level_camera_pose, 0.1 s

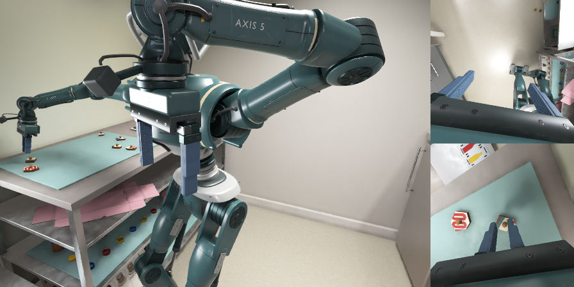R -843 408 1040, -13 98 -16, -77 0 63, 22. L -70 157 332, 0 100 0, -66 0 75, 110. Base. Camera 1335, 1 32 95, 100 -3 0
R289602510487598484423500563022 L483539333500600500434500575110 B500500500

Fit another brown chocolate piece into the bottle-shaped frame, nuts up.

B499499500
